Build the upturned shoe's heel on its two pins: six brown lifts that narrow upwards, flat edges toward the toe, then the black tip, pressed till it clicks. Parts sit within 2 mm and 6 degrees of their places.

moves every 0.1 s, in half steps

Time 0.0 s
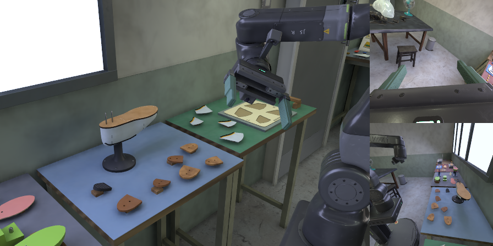C525 R533557395490529405408460497110e615503410

hold
B505500500
B518501500
B534501500
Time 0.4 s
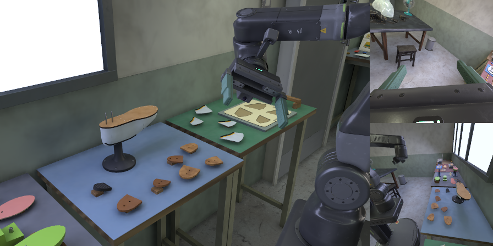C525 R530557397490529405408460497110e613503412

B545501500
B545501501
B537502501
B521501500
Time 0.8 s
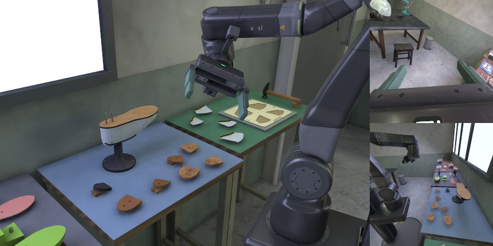C525 R513558406491529405408461497110e597503420

hold
hold
hold
hold
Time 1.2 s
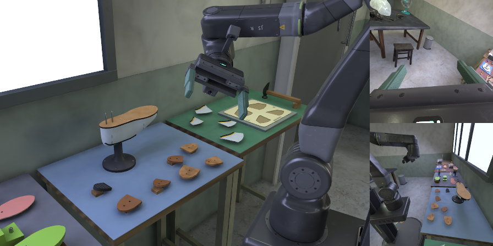C525 R514557406490529405408460497110e596503421

hold
hold
hold
R498516519506500516497
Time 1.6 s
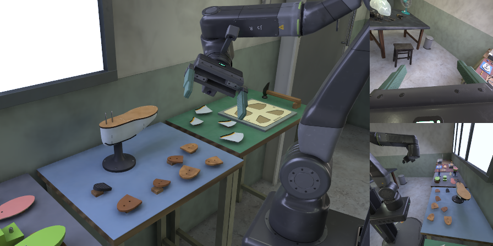C525 R514558406490529405409459497110e595503421

R493534541511498532493
R489552559520496547500
R486564571525492559492
R487568578530490563500
